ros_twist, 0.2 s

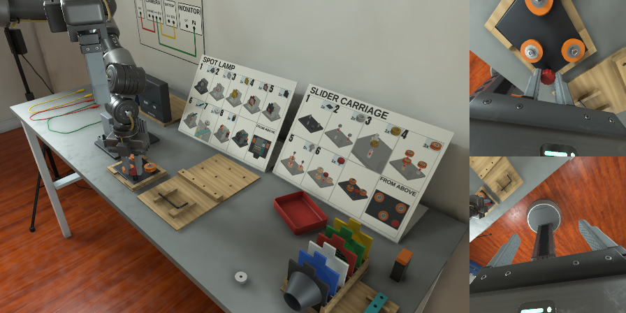R 361 -141 476, 0 0 -100, 0 -100 0, 110. L 416 235 45, 0 0 -100, 85 -52 0, 25. Base. Camera 346 -700 680, 33 77 -55, 92 -40 0

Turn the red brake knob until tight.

right_twist: {linear: {x: 0.000, y: 0.000, z: 0.000}, angular: {x: 0.00, y: 0.00, z: 0.00}}
right_gripper: {position: 0.110}
left_twist: {linear: {x: 0.002, y: 0.004, z: 0.000}, angular: {x: 0.00, y: 0.00, z: 0.00}}
left_gripper: {position: 0.040}
cmd_vel: {linear: {x: 0.000, y: 0.000}, angular: {z: 0.00}}
